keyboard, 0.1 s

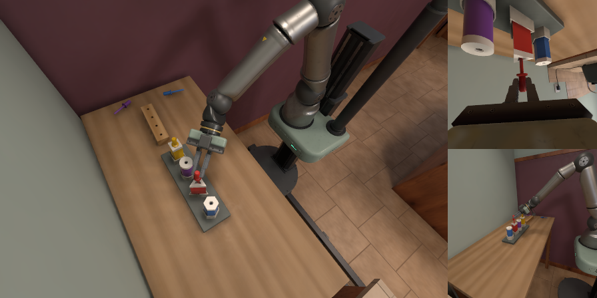R -40 609 277, -25 51 -82, 96 1 -29, 15. Base. Camera 788, 5 86 51, 100 -6 0

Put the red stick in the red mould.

> f8 x15
